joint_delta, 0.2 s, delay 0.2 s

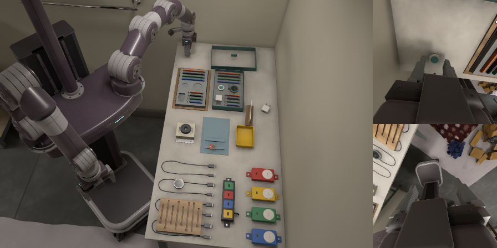R joints -10 -1 34 119 1 29 9, 320 -135 1053, 0 0 -100, 0 -100 0, 94. L joints 111 67 19 50 0 43 -69, -130 679 856, 0 0 -100, 67 -74 0, 46. Torso joints 797. Base. Camera 853 -194 2146, -41 36 -84, 66 75 0

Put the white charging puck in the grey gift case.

L501525496483500495499500 B500500500
